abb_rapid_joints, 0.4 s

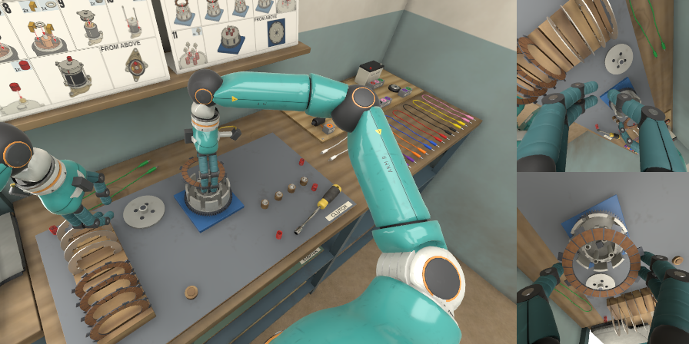R joints 143 54 -98 80 -61 85 72, 576 -94 161, 1 6 -100, -94 33 1, 107, tips 0 -64 145, 12 61 147, -12 58 147. L joints 142 75 -91 96 -61 75 15, 554 145 210, 16 -31 -94, 79 -53 31, 13, tips 0 15 145, 12 -15 147, -12 -15 146. Torso joints 345. Base. Camera 130 133 692, 50 -47 -73, -60 -79 9
T_ROB_R: MoveAbsJ [142.6,53.8,-97.9,79.6,-61.3,84.5,71.7], vmax, fine, tool0;
T_ROB_R: g_MoveTo 106.6;
T_ROB_R: Set_thumb [0.0,-64.5,145.4];
T_ROB_R: Set_index [11.5,60.9,147.1];
T_ROB_R: Set_middle [-11.5,57.6,146.6];
T_ROB_L: MoveAbsJ [142.5,74.7,-91.5,96.1,-60.6,75.4,14.9], vmax, fine, tool0;
T_ROB_L: g_MoveTo 13.1;
T_ROB_L: Set_thumb [0.0,15.4,145.0];
T_ROB_L: Set_index [11.5,-14.9,146.5];
T_ROB_L: Set_middle [-11.5,-14.7,146.4];
Set_torso [345.3];
Set_base [0.0,0.0,0.0];

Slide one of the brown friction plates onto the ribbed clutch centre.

T_ROB_R: MoveAbsJ [140.4,52.2,-100.5,80.6,-64.0,83.2,74.1], vmax, fine, tool0;
T_ROB_R: g_MoveTo 91.6;
T_ROB_R: Set_thumb [0.0,-61.4,146.7];
T_ROB_R: Set_index [11.5,60.2,147.2];
T_ROB_R: Set_middle [-11.5,53.3,147.0];
T_ROB_L: MoveAbsJ [145.3,70.9,-98.6,91.9,-63.2,86.0,39.7], vmax, fine, tool0;
T_ROB_L: g_MoveTo 13.3;
T_ROB_L: Set_index [11.5,-15.0,146.5];
T_ROB_L: Set_middle [-11.5,-14.3,146.3];
